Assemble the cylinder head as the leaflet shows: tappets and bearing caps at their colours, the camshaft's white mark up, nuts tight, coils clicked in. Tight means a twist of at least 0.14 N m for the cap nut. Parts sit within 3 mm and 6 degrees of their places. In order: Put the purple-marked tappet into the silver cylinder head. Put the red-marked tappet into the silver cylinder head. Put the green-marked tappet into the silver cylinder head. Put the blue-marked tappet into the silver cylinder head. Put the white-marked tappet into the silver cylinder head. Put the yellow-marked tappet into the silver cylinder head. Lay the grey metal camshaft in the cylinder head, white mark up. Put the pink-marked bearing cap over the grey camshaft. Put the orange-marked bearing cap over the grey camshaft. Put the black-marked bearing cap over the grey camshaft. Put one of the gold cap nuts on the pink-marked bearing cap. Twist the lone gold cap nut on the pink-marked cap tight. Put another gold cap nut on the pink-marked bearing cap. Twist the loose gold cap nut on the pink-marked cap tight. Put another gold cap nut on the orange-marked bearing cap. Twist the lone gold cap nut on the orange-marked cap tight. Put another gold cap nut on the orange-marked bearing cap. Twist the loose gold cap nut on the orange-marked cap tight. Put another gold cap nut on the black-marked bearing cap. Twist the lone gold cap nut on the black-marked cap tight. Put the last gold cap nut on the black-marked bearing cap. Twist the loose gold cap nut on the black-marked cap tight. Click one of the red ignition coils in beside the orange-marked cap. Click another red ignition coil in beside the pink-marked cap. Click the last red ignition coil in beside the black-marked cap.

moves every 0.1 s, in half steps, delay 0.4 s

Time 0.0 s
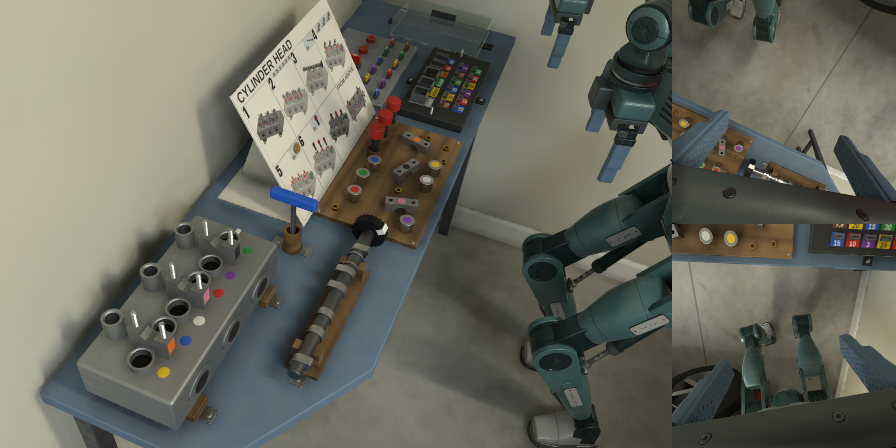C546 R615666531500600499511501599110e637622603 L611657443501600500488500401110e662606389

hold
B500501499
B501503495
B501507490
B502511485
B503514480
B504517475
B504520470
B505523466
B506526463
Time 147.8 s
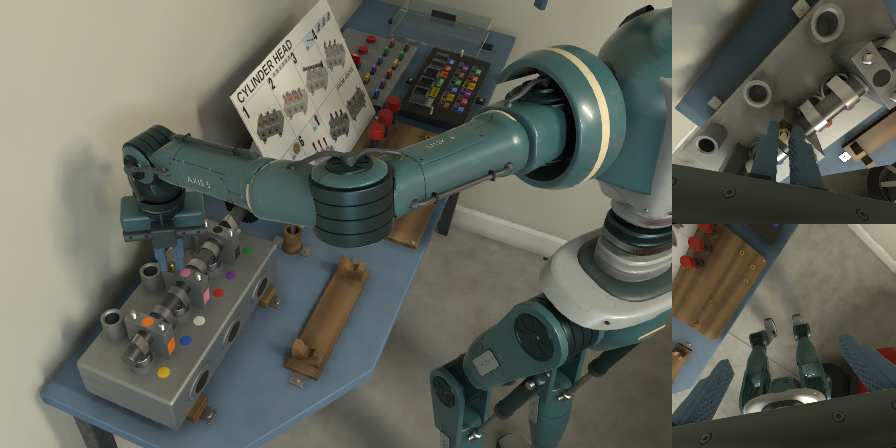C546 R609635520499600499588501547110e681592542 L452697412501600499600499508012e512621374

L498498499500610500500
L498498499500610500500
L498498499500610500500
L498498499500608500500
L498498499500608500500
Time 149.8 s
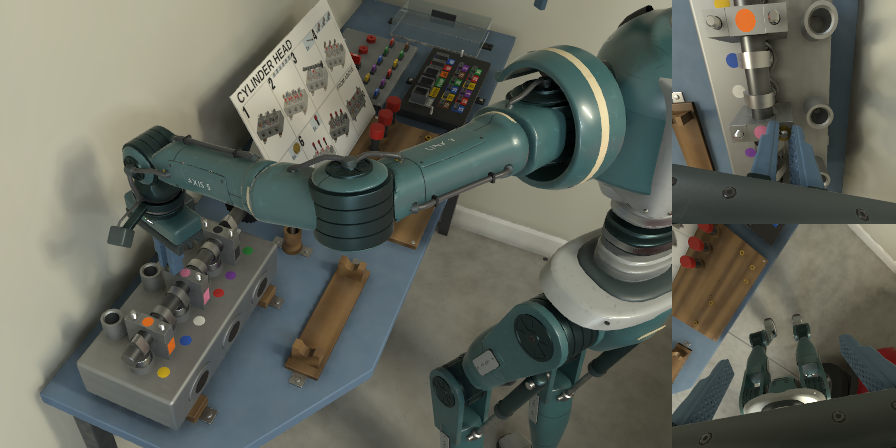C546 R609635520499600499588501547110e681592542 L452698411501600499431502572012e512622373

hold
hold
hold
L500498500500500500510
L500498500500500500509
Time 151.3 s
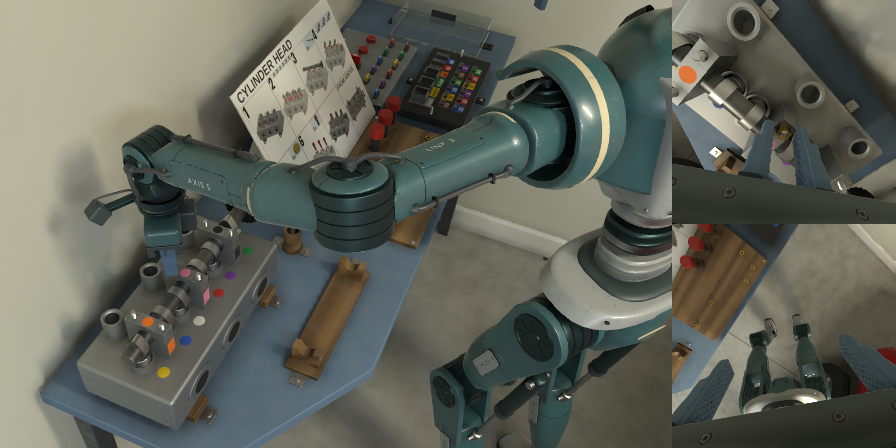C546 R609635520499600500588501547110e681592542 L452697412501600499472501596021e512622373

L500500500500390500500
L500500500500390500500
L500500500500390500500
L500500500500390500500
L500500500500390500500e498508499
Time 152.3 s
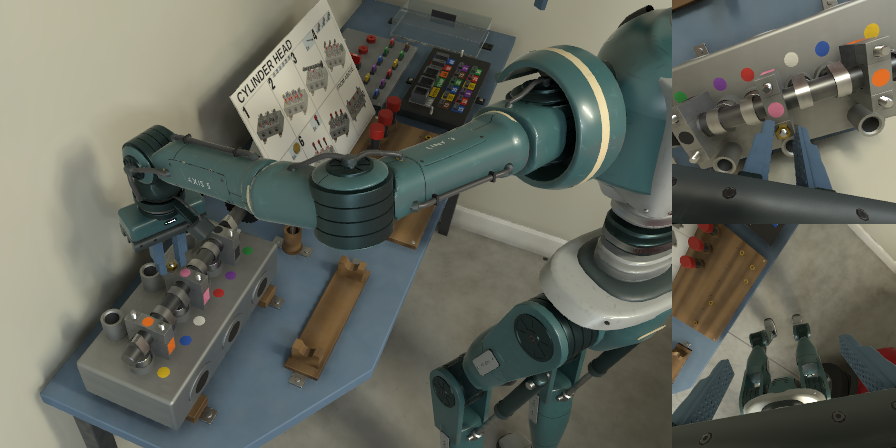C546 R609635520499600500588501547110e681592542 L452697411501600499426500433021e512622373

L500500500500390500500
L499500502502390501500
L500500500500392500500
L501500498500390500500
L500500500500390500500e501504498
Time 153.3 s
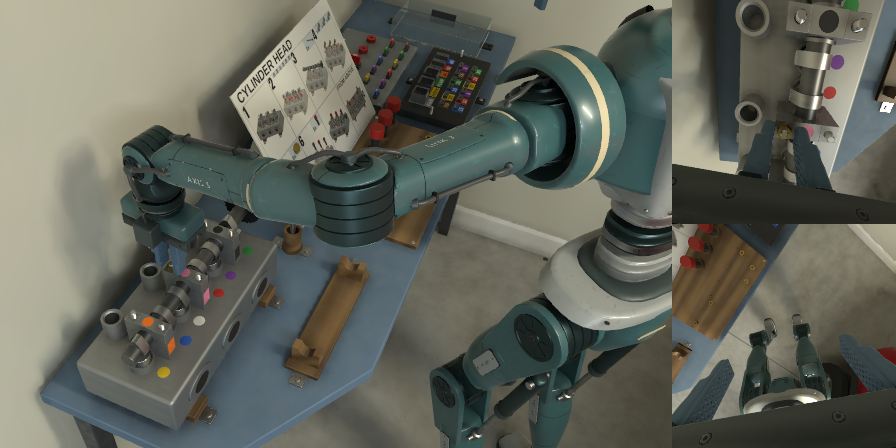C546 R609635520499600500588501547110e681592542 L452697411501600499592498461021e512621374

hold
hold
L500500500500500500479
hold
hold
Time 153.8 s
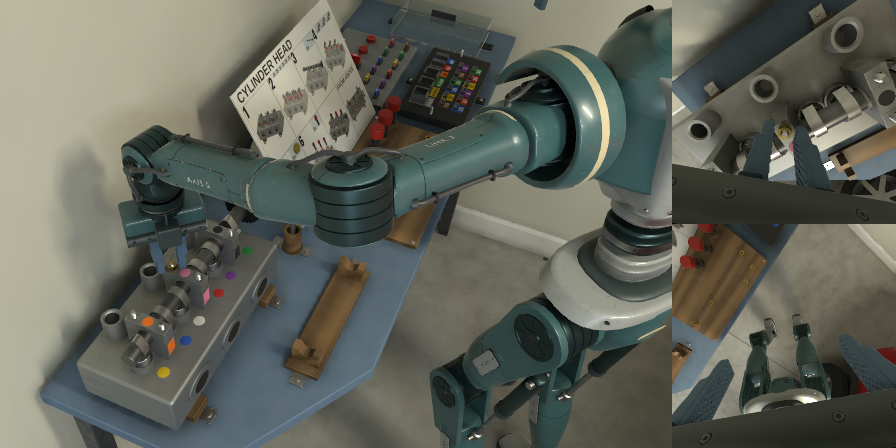C546 R609635520499600500588501547110e681592542 L452697411502600499592499538021e512621374

hold
L500500500500524500500
L500500500500566500500
L500500500500598500500
L500500500500608500500
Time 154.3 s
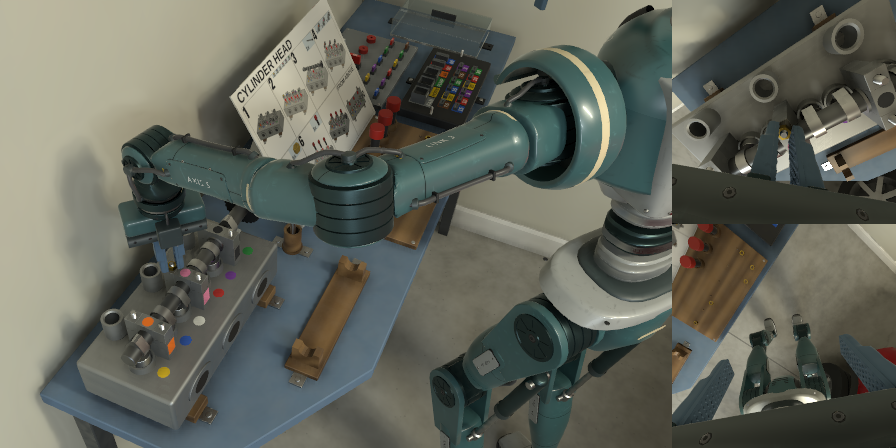C546 R609635520499600499588501547110e681592542 L452697412502600499592499539012e512621374

L498500499500608500500e501506498
L498500499500608500500
L498500499500608500500
L498500499500608500500
L498500499502608501500
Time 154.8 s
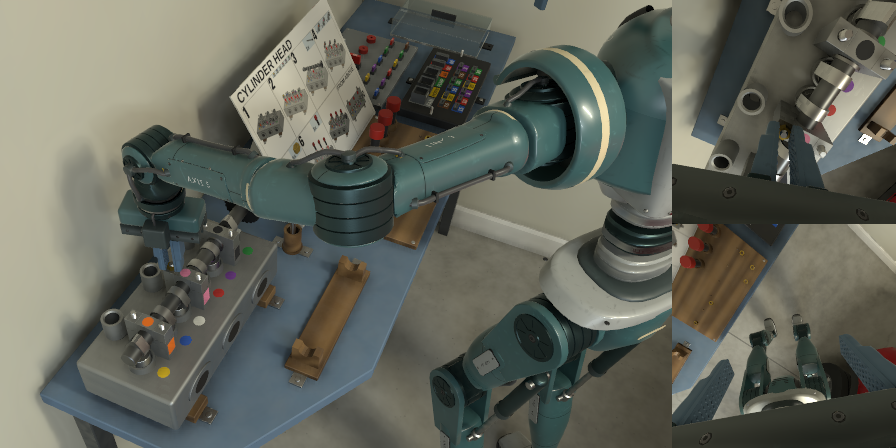C546 R609635520499600499588501547110e681592542 L452697412502600499598498479012e512620374

L498500499502608501500
L498500499500608500500
L498500499500608500500e501508498
L498500499500608500500
L498498499500608500500
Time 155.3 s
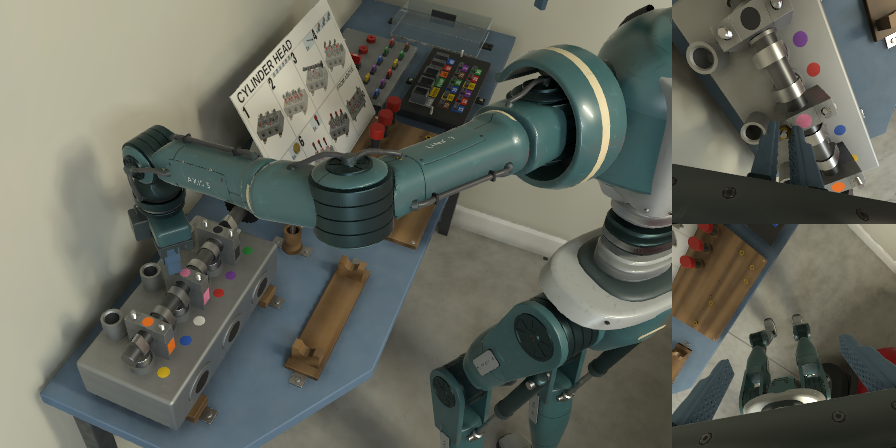C546 R609635520499600500588501547110e681592543 L452698412502600499536498407012e512621374

L498498499500608500500
L498498499502608501500
L500498500502608501500
L500498500500608500500
L500498500500608500500
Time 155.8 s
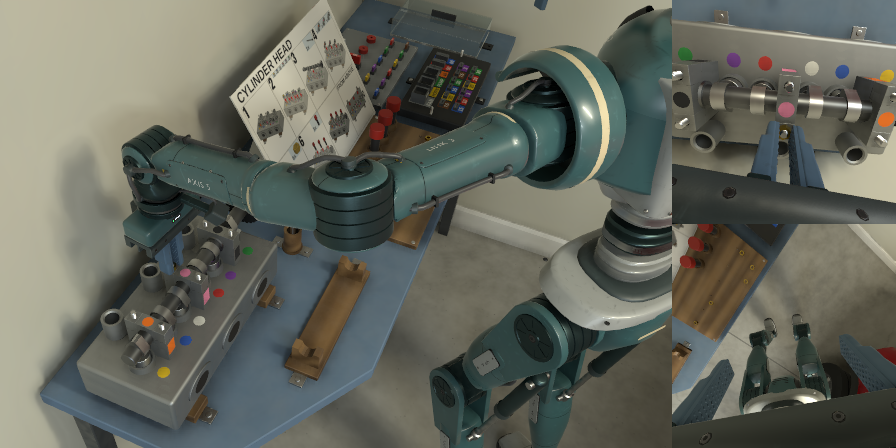C546 R609635520499600499588501547110e681592542 L452698412502600499442500419012e512622373

L500498500500608500500
L500498500500608500500e501504498
L500498500502608501500
L500498500502586501500
L500498500500544500500
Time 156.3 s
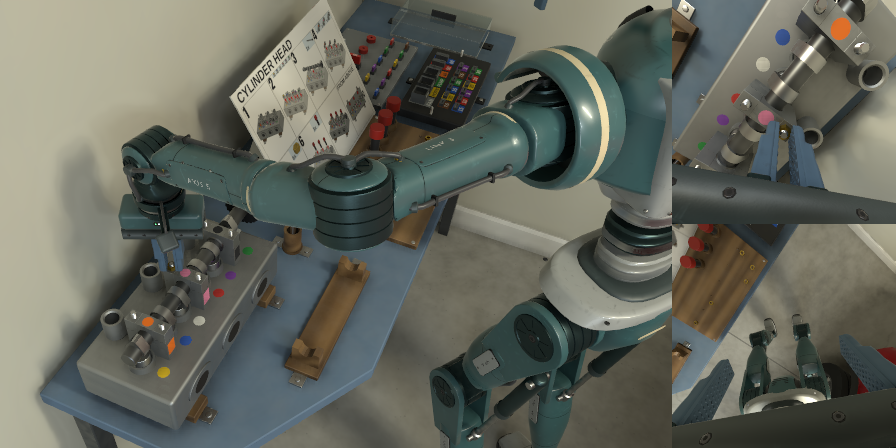C546 R609635520499600500588501547110e681592542 L452698412502600499400502505012e512622373

hold
hold
L500498500500502500511
hold
hold
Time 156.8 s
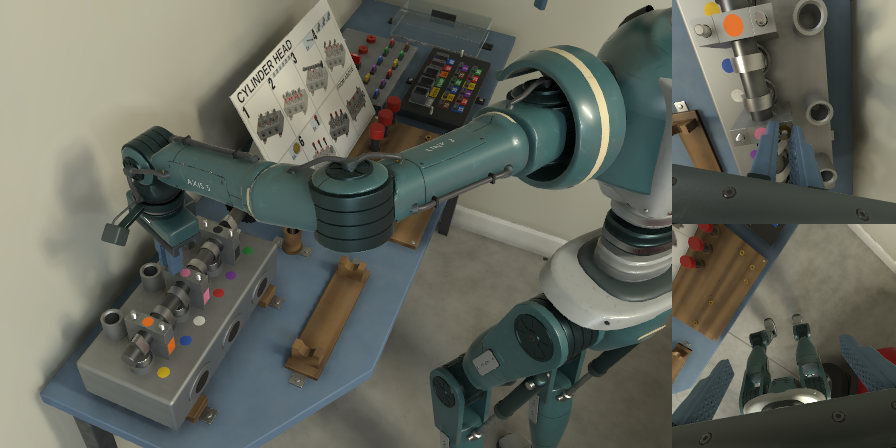C546 R609635520499600500588501547110e681592542 L452698411502600499431502573012e512622373

hold
hold
hold
hold
hold
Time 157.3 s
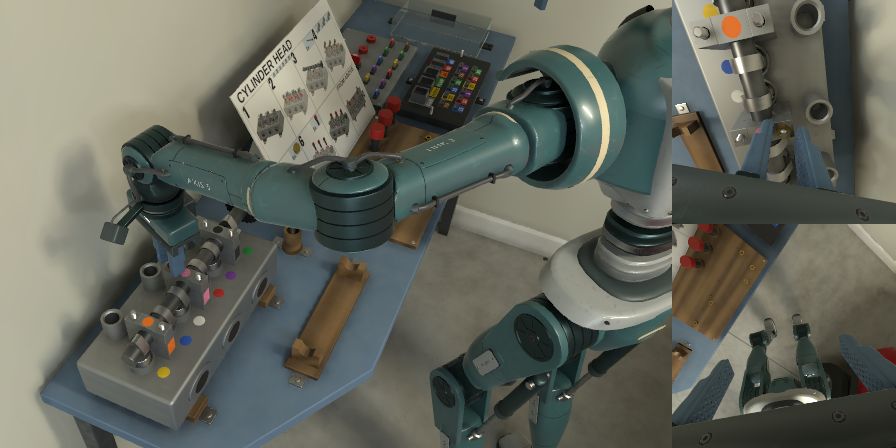C546 R609635520499600500588501547110e681592542 L452697411502600499432502573023e512622373

L500502500
hold
L500502500
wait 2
L503486503
L509472510500496500500
L532472530500488500500
L555480550500478500500
L571486564500472500500e511498487
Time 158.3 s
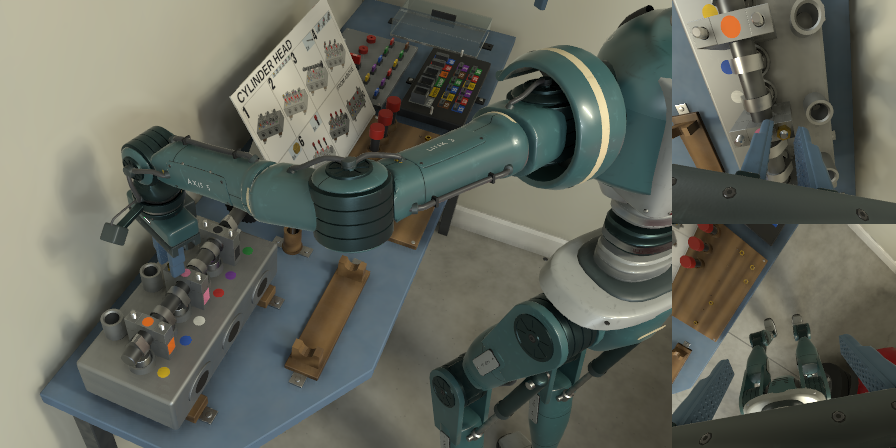C546 R609635520499600500588501547110e681592542 L452698412502600499432502574023e512622373

L577488571500468500500e504502495
L580490574500466500500e500504500
L582494577500466500500
L583502577501466498500
L582508575501466498500
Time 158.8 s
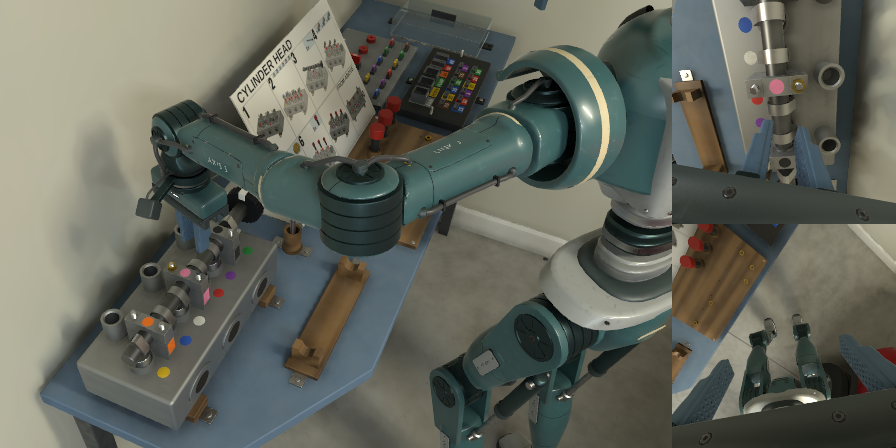C546 R609635520500600499588501547110e681592542 L462692421501600499423502563023e514621371

L580516574501466498500
L578522573500466500500
L578530573500464500500
L578536573501464498500
L577540571501466498500
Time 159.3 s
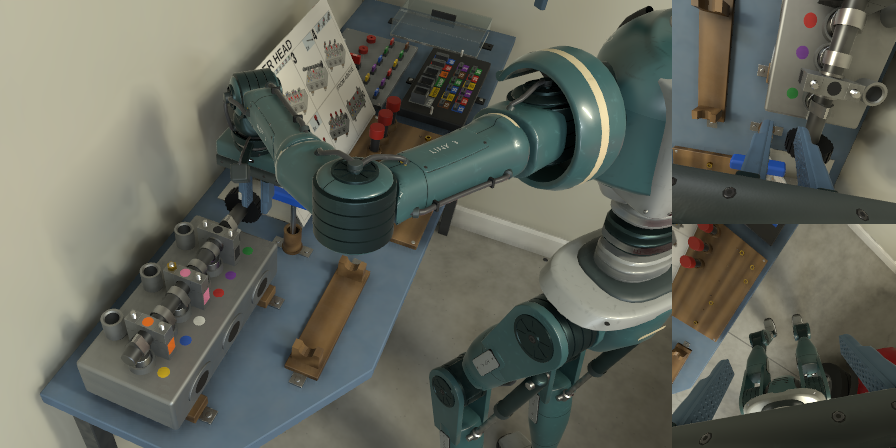C546 R609635520499600500588501547110e681592542 L484691441501600499407501537023e512622374

L575542570500468500500
L576544568500466500500e472532583
L576544568500466500500e477534587
L573542570502466501500e483538592
L574544568501466498500e490540592
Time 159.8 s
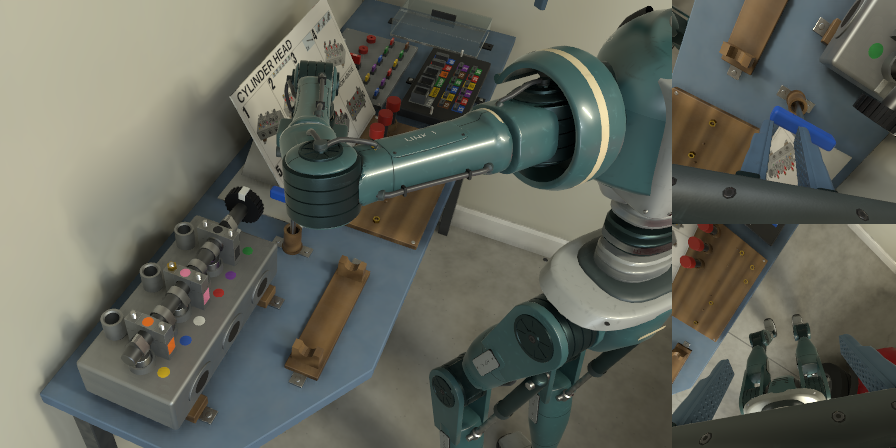C546 R609635520499600500588501547110e681592542 L505699460501600498400501507023e503627388

L573544570501466498500
L575544570500466500500
L575544570502466501500
L574542568502468501500
L568540561500470500500
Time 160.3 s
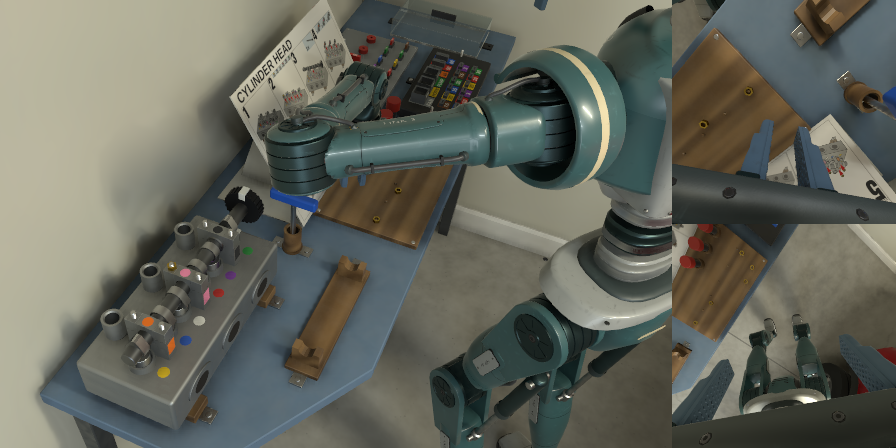C546 R609635520500600500588501547110e681592542 L524711478500600498403500476023e498637411

L556538553500474500500e529534571
L535536533503482499500
L514530515503492499500
L504518501500496500500
L500506500
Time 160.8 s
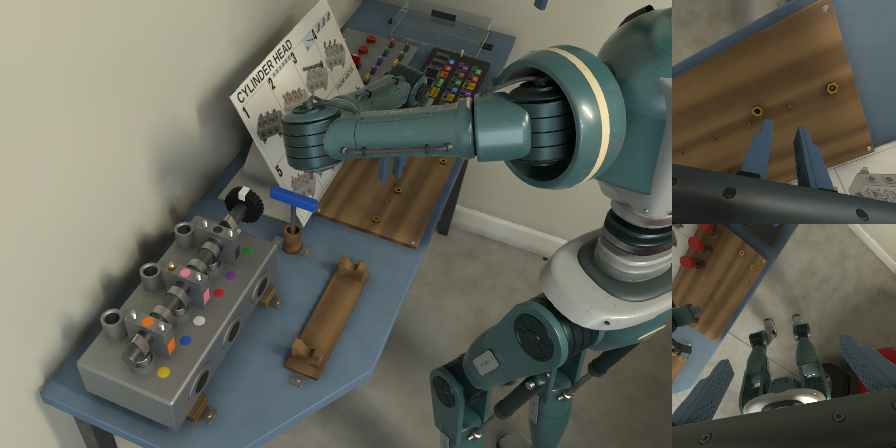C546 R609635520499600500588501547110e681592542 L544723496500600498414499449023e503650437

hold
L500500500
L500502500
L501510498500502500500
L503518497
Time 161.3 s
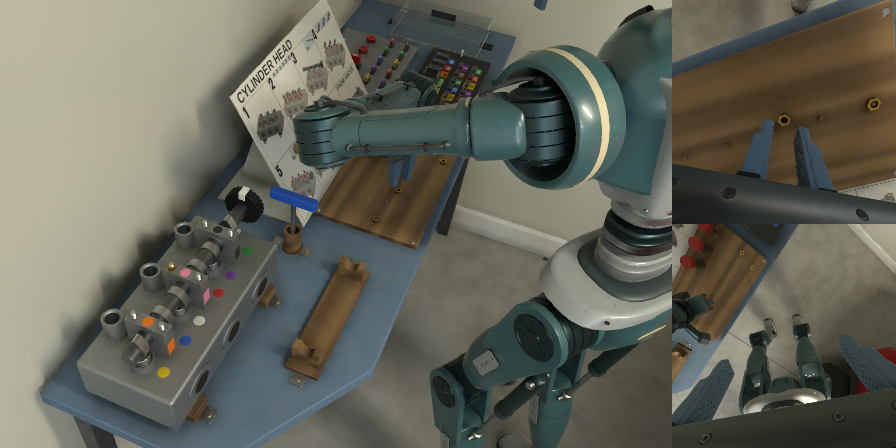C546 R609635520499600500588501547110e681592542 L549729501500600498419499441023e506654443

L503524497
L501524498
L500522500
L500518500
L500510500
hold
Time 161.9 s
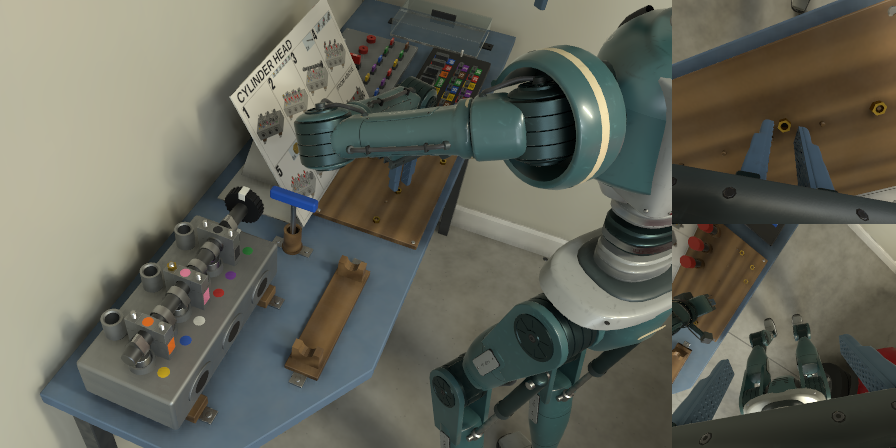C546 R609635520499600499588501547110e681592542 L549732500500600498419499442023e507656443

hold
L500500500500500500477
hold
hold
hold
hold
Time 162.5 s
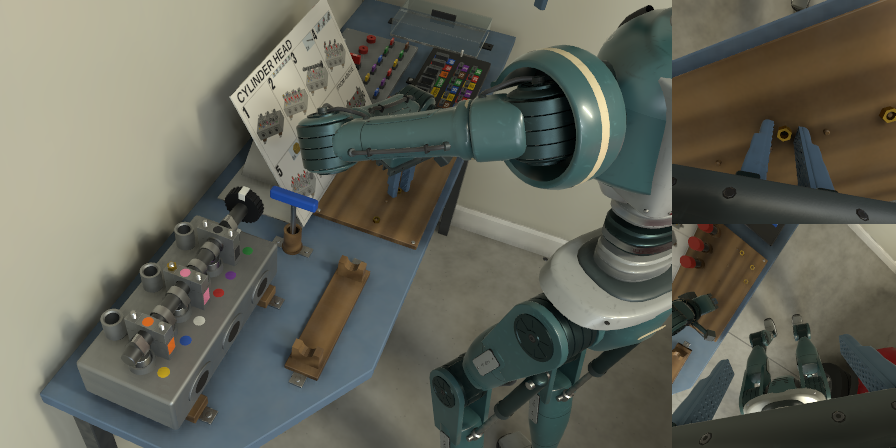C546 R609635520499600500588501547110e681592542 L549736500500600498419499442023e507658443

hold
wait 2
L500484500500498500500
L500464500500494500500
L496438499500490500500
L494422494500484500500
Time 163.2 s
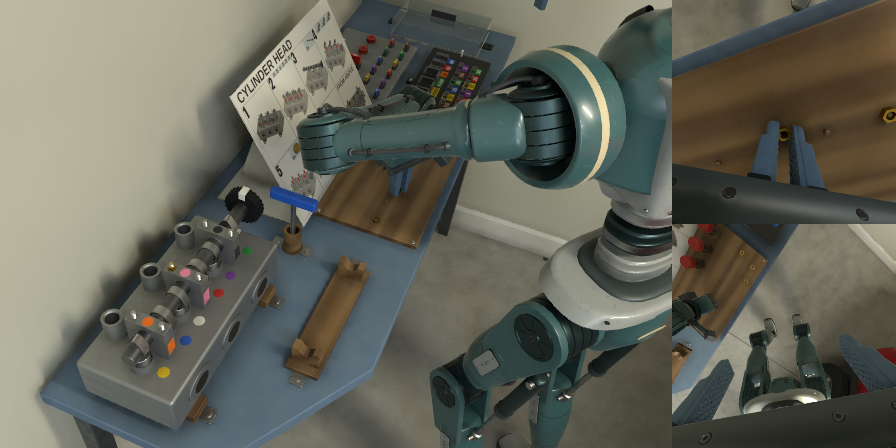C546 R609635520499600500588501547110e681592542 L549736500500600498419499442012e507658443

L487418483500476500500e478460478
L476424473500468500500
L467440466500464500500
L462456462500462500500
L461470459500462500500
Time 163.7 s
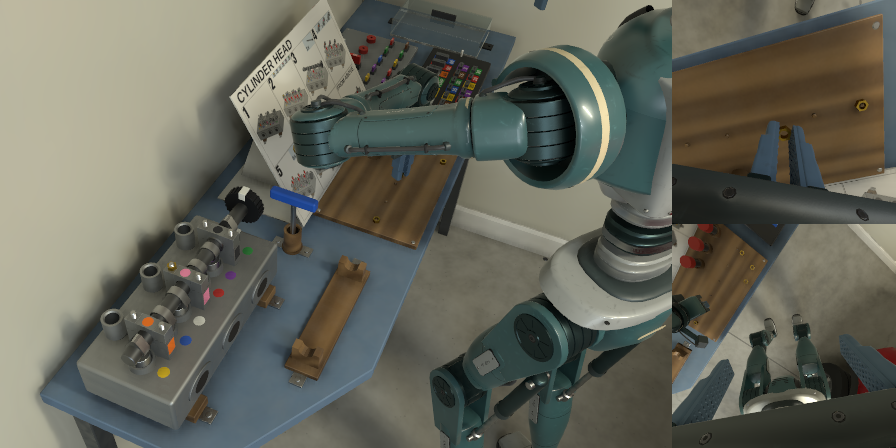C546 R609635520499600499588501547110e681592542 L548722499500600499425499434012e505653441

L460476457498462499500
L461480455498464499500
L458482456500464500500
L458482456500464500500
L458482456500462500500
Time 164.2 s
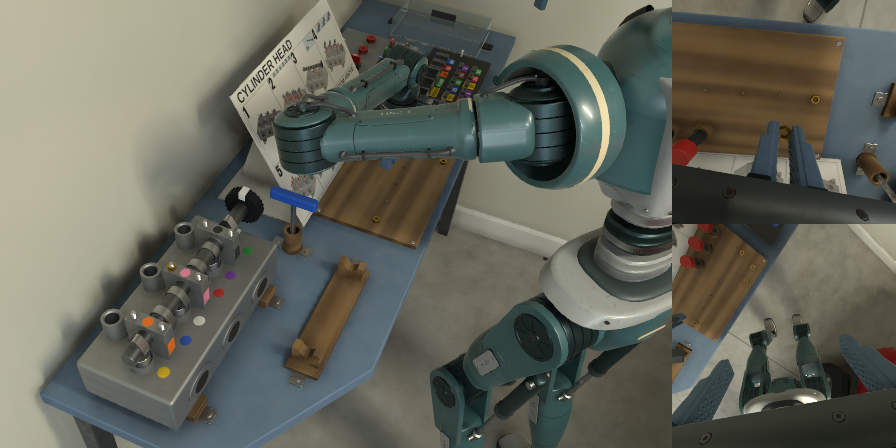C546 R609635520499600499588501547110e681592543 L539709489500600499451499413012e500645428

L460482457500462500500
L461484455500464500500
L459486454500464500500
L458486456498462499500
L458488456498462499500
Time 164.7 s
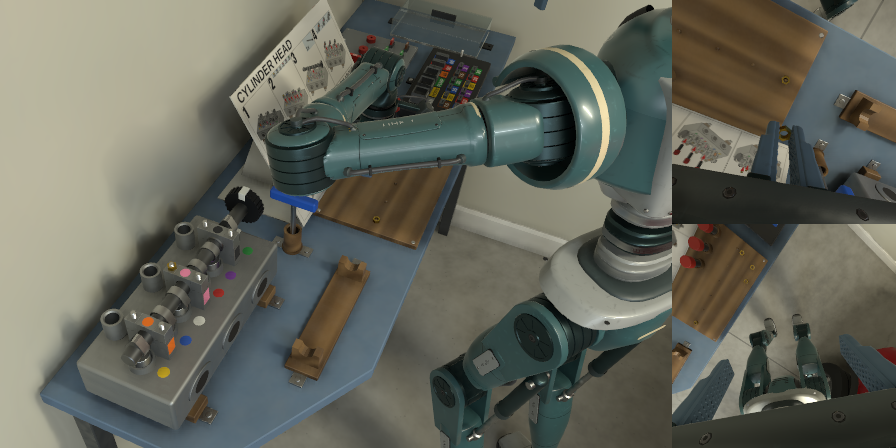C546 R609635520499600499588501547110e681592543 L528704478500600499483499401012e498639412

L458488456500464500500
L459488454500464500500
L459490454500462500500
L456492455499462502500
L457492453499464502500
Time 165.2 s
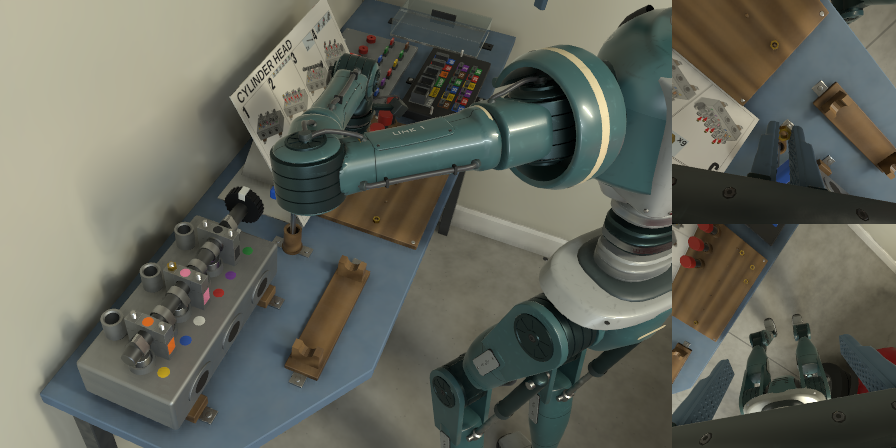C546 R609635520499600499588501547110e681592543 L517700466501600498518498402012e500632396

L459492454500464500500
L459494454500462500500e522486461
L456494455500462500500e524488462
L456494455500464500500e523484470
L457496453498464499500e520484471
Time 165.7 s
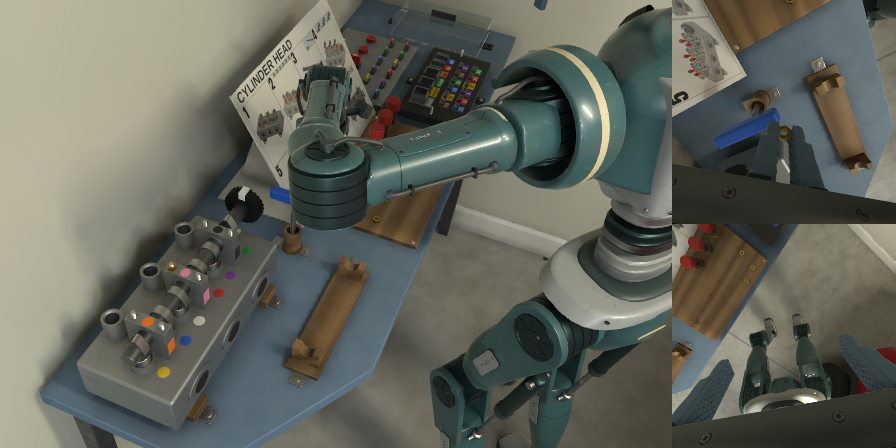C546 R609635520499600499588501547110e681592542 L506697454501600499550499413012e506624383

L457494453500462500500e522486474
L456492455500462500500
L457496452500462500500
L457494453500464500500
L459494454500464500500
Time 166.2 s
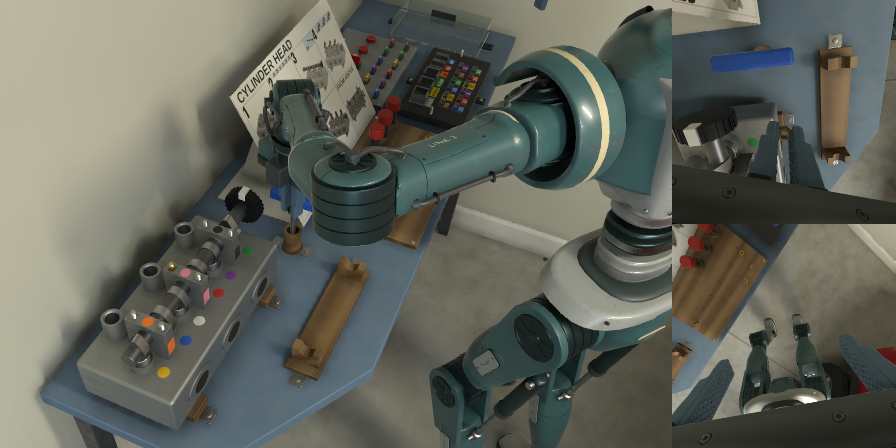C546 R609635520499600499588501547110e681592542 L495696442501600499577498436012e512620373

L459494454499464502500
L457496453499462502500
L456494455500462500500
L456494455500464500500
L457494453500464500500
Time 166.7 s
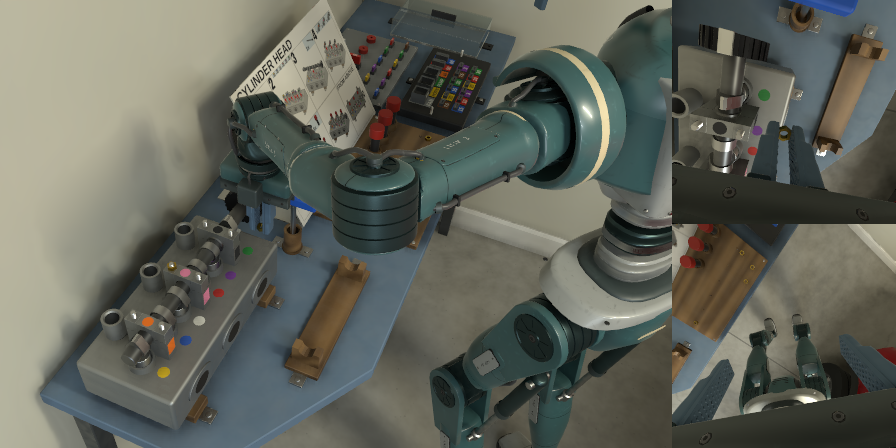C546 R609635520499600499588501547110e681592542 L483694429502600499594498466012e517616368

L457494453500462500500
L457494453500462500500e504506495
L459496454500464500500
L466496463500470500500
L474496472498478499500
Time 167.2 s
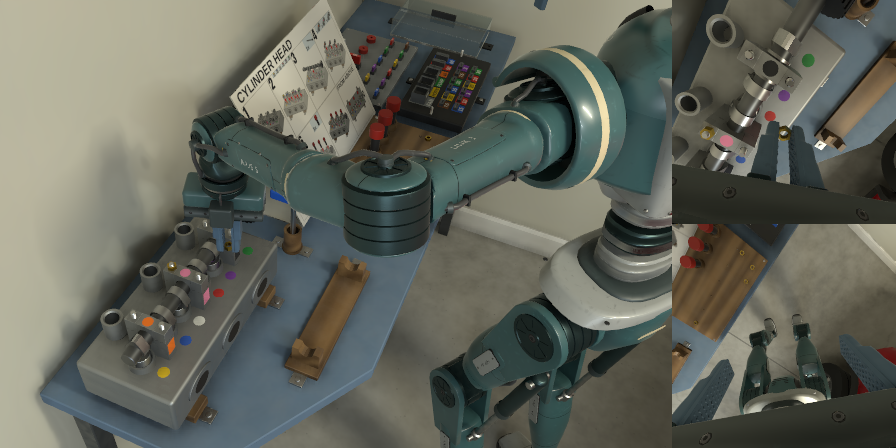C546 R609635520499600499588501547110e681592542 L472693417502600500600498500012e520614366

L486498487497488501500
L495500496499496502500
hold
hold
L500512500500496500500
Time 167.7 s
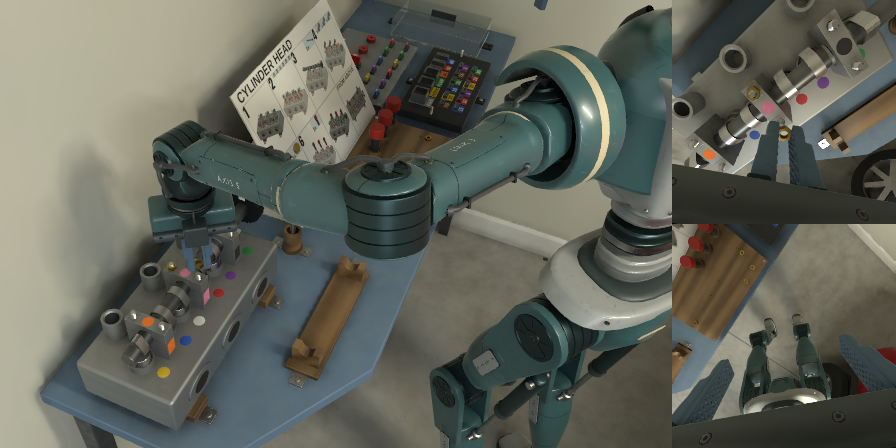C546 R609635520499600499588501547110e681592542 L463692407502600499596498527012e520615365

L501522498500490500500
L501524498
L500518500500496500500
L499516502
L502516501500508500500
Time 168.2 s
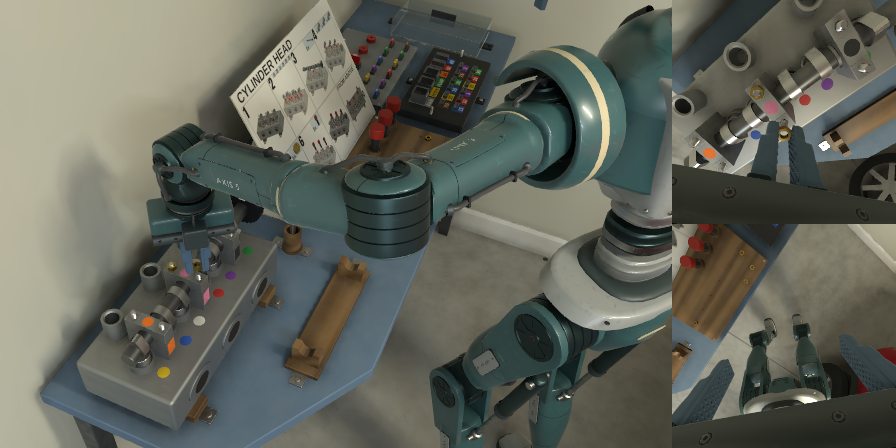C546 R609635520499600500588501547110e681592542 L462693407501600499596499530012e520615365

L500510500500546500500
L500510500500586500500
L500508500500606500500
L500508500498610499500
L500508500498610499500e498512499
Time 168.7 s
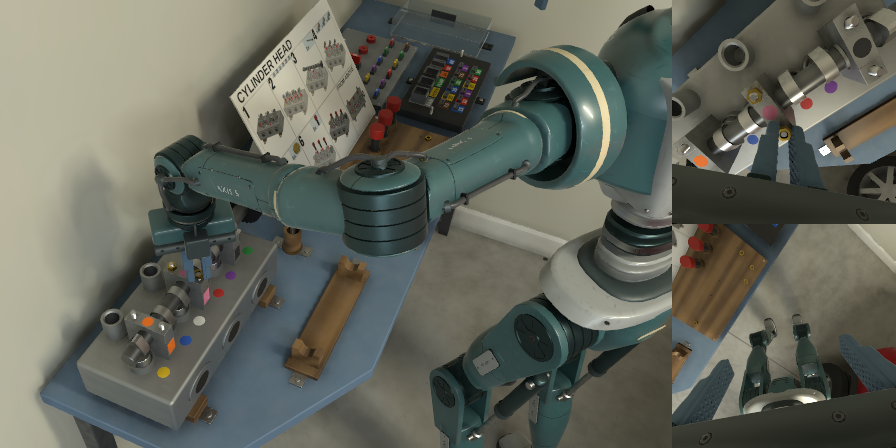C546 R610635520499600500588501547110e681592542 L462697407501600500596499527012e519616366

L500508500500612500500
L500508500500612500500
L500508500500612500500
L500508500500612500500
L500508500500612500500
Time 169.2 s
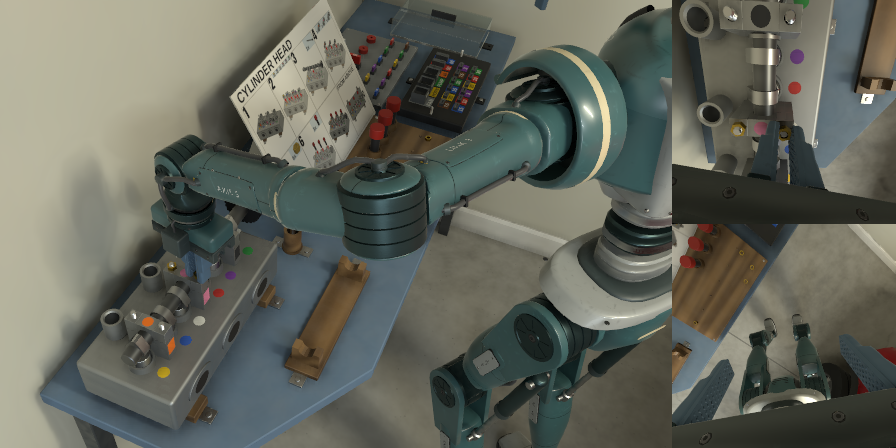C546 R609635520499600499588501547110e681592542 L462697407501600499578499437012e519616366

L500508500500612500500e501510498
L500508500500612500500
L500508500500612500500
L500508500500612500500
L500508500500612500500
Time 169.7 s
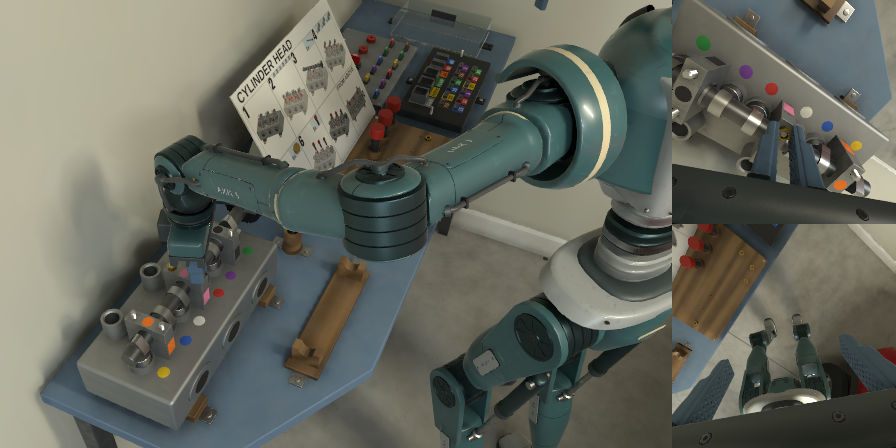C546 R609635520499600499588501547110e681592543 L462697407501600499488500401012e519617366

L500508500500610500500
L500508500500610500500
L500508500500612500500e501508498
L500508500500612500500e501510498
L500508500500612500500e501508498
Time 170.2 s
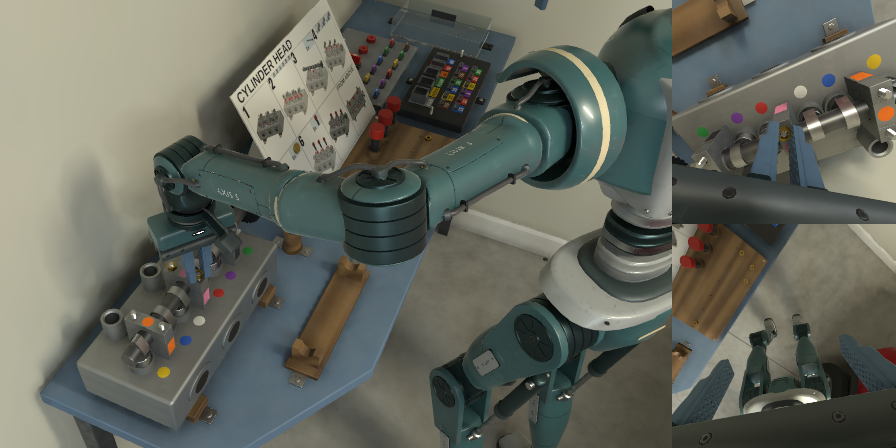C546 R609635520499600499588501547110e681592542 L462697407502600500410501457012e519618366

L500508500500612500500
L500508500500612500500
L500508500500610500500
L500508500500610500500
L500508500500612500500
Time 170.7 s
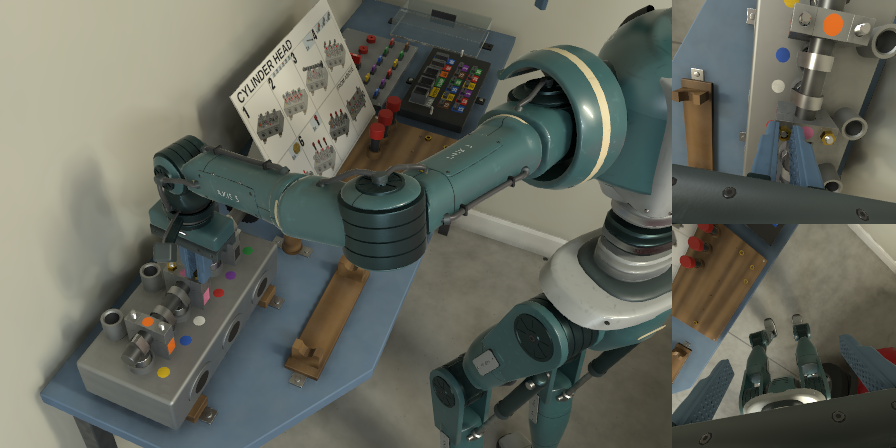C546 R609635520499600500588501547110e681592542 L462697407502600499416502554012e519619365

L500508500500606500500e501510498
L500508500500568500500e501510498
Le500502500
hold
L500508500500502500500
